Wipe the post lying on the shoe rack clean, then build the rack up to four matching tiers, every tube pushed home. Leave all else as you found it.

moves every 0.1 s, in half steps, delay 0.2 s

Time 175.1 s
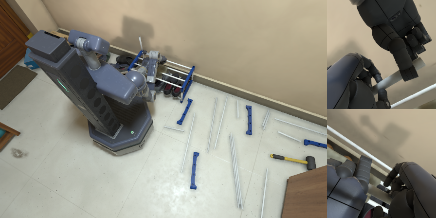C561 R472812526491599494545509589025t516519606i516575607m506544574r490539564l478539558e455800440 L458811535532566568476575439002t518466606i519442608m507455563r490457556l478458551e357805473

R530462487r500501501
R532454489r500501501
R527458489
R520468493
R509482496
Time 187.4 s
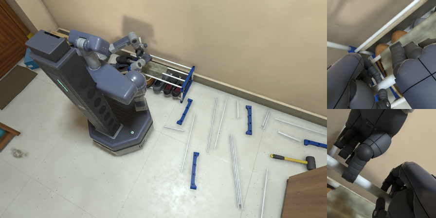C561 R445813541515590541538456582002t518534605i519558607m506544570r490540563l479539557e440805425 L428813546480590461464456418002t518466606i519443608m507455563r490457556l478458551e356774522

Rm500500497r500500497l500500498
hold
Rm500500497r500501497l500500498 Lt501490496i502511494
Lt501500500i500501500
Lt500501500i500499500
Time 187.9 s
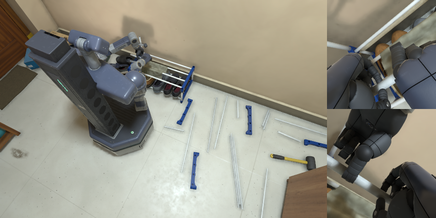C561 R445813541515590541538456582002t517534606i519558608m506544566r490540559l479540553e440805425 L428813546480590461464456418002t518467606i519443608m507455563r490457556l478458551e356774522

Rm500501498r499501499l500501499 Lt500503500i500498500
Lt500504499i500497499
Lt499508500i499491499m500501503r500501502l500501501
Rr500502499l500501499 Lt498513500i498484499m500500506r500503503l500501504
Lt498510501i498488500m500502507r500501505l500501503
